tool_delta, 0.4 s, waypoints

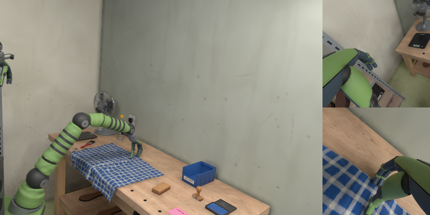R -121 799 1875, -4 100 -5, 61 7 79, 55, tips 15 5 146, 23 74 143, 6 75 143. L -936 308 1658, 0 100 0, 19 0 -98, 118, tips 15 27 141, 23 -110 144, 6 -110 144. Camera 816, 2 21 98, 100 -10 0

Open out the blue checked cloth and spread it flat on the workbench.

R499503502500500500504t500499500i501506501m499503501 L500500500500500500500
